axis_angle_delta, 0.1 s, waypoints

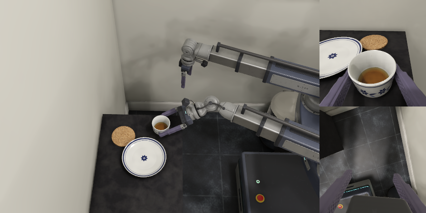R 629 -384 748, 1 0 -100, -37 -93 0, 80. L 753 -13 893, 89 24 -39, 26 -97 0, 71. Camera 722 825 2270, 2 -56 -83, -100 -3 -1

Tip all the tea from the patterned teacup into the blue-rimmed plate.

right position: 0.0 0.1 0.0; rotation: 0.23 0.06 0.97 0.6
left position: -0.1 0.0 0.7; rotation: 0.99 0.16 0.07 0.5; gripper: 6.4
